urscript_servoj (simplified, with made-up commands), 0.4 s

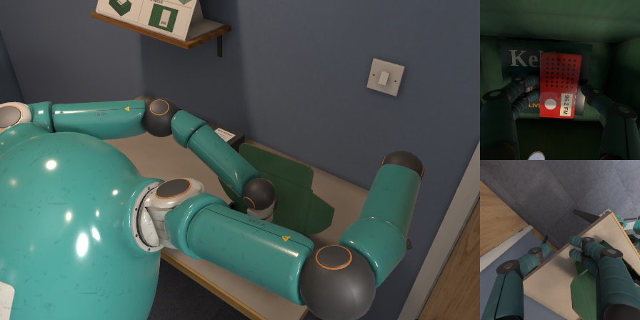R joints 110 131 -91 111 106 -85 -132, 316 -550 192, 1 0 -100, -71 71 -1, 28, tips 0 -23 146, 12 22 147, -12 22 146. L joints 128 -16 -95 60 -84 71 12, 326 -285 31, 17 0 -99, 0 -100 0, 64, tips 0 42 145, 12 -42 147, -12 -38 145. Torso joints 406. Base. Camera -317 -591 871, 68 40 -61, 52 -85 2
right: servoj([1.9160, 2.2783, -1.5806, 1.9402, 1.8415, -1.4864, -2.2957])
right: rq_move(199)
right: set_thumb([0.000, -0.023, 0.146])
right: set_index([0.012, 0.022, 0.147])
right: set_middle([-0.012, 0.022, 0.146])
left: servoj([2.2426, -0.2708, -1.6639, 1.0441, -1.4653, 1.2399, 0.2059])
left: rq_move(125)
left: set_thumb([0.000, 0.042, 0.145])
left: set_index([0.012, -0.042, 0.147])
left: set_middle([-0.012, -0.038, 0.145])
set_torso([0.406])
set_base([0.000, 0.000, 0.0000])

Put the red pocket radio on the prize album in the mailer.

right: servoj([1.9166, 2.2778, -1.5796, 1.9394, 1.8418, -1.4874, -2.2956])
right: rq_move(198)
right: set_middle([-0.012, 0.022, 0.147])
left: servoj([2.2388, -0.2689, -1.6698, 1.0528, -1.4711, 1.2306, 0.2126])
left: rq_move(105)
left: set_thumb([0.000, 0.044, 0.145])
left: set_index([0.012, -0.043, 0.147])
left: set_middle([-0.012, -0.054, 0.147])
set_base([0.000, 0.000, 0.0001])
